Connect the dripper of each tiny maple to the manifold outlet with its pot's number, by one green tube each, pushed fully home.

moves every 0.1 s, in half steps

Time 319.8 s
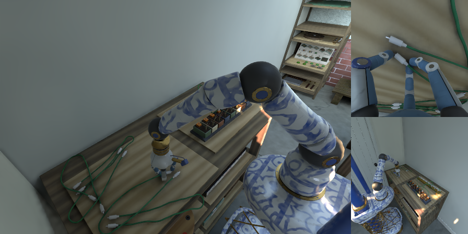C539 R483663364498600498424497435026t500453646i507504647m493504647e549552351

hold
hold
hold
R500498498517500489500
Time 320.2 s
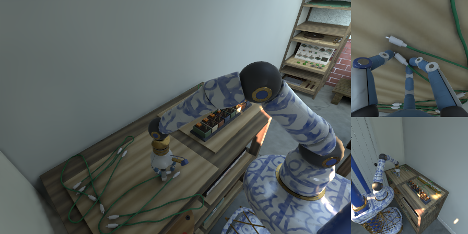C539 R483663364498600498424497435026t500453646i507504647m493504647e549552351

R498496494536502475500
R491498489551504464500
R491500491561506457500
R491500491563508457500
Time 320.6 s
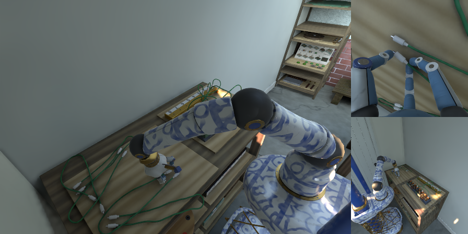C539 R483663364522593529427535442026t500453646i507504647m493504647e540564335

R491502491561508459500
R493502493547508466500
R496504494534506475500
R500502498523504486500
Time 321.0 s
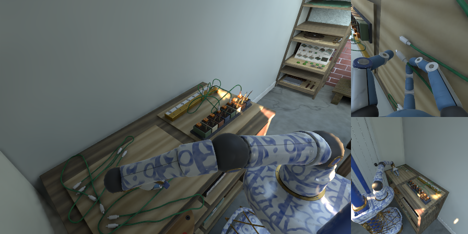C539 R482662363545570555437569463026t500453646i507504647m493504647e531589328

R502502498513502493500
hold
hold
hold
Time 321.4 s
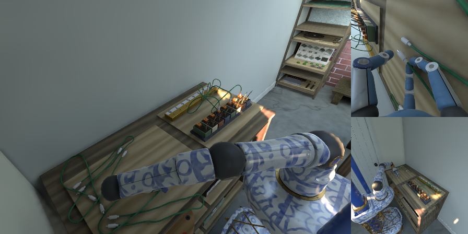C539 R483663363547565559439573468026t500453646i507504647m493504647e530594327

hold
Rt500506501
Rt500503502
Rt500503502
